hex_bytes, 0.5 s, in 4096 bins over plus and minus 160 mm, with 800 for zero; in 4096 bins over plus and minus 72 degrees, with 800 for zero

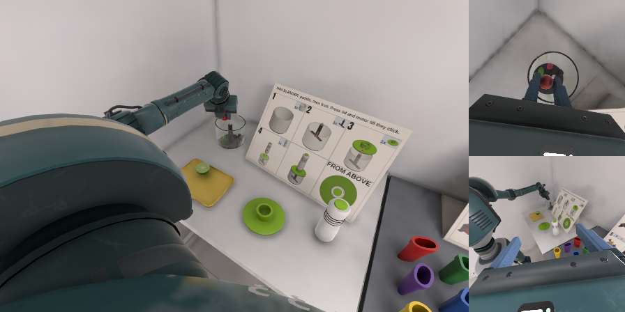R 436 154 -77, -50 30 81, 84 -6 54, 110. L -39 446 715, 8 84 53, 99 -1 -12, 25. Base. Head 48 43. Camera 583, 0 68 74, 100 0 0

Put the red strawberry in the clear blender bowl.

80080080080080080000086C8E3B218147CD7F7CBD800800800800800
